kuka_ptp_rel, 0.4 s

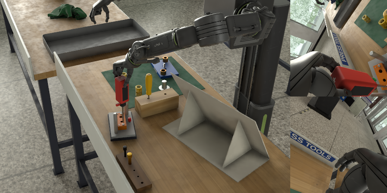R joints 118 81 -125 100 74 -49 32, 525 -448 295, 0 0 -100, 99 -10 0, 45, tips 12 10 104, 20 68 105, 6 68 105, -9 34 56, -18 33 50. L joints 110 32 -130 101 86 -19 -7, 558 65 254, 30 7 -95, -28 96 -1, 36, tips 14 -15 105, 20 -64 105, 7 -63 105, -8 -36 47, -18 -35 43. Torso joints 898. Base. Camera 873 1370 1093, -25 -79 -56, -95 31 -1

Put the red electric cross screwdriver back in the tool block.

R: PTP_REL {A1 0.06, A2 0.08, A3 0.03, A4 0.10, A5 -0.04, A6 -0.09, A7 0.02}
R: GRIP(45.0)
L: PTP_REL {A1 0.05, A2 4.44, A3 8.88, A4 2.60, A5 12.25, A6 -8.36, A7 -17.09}
L: GRIP(21.1)
L: SET_thumb({thumb_x -2.3, thumb_y 11.6, thumb_z 8.0})
L: SET_index({index_x 1.9, index_y -6.8, index_z 3.6})
L: SET_middle({middle_x -0.7, middle_y -6.3, middle_z 4.2})
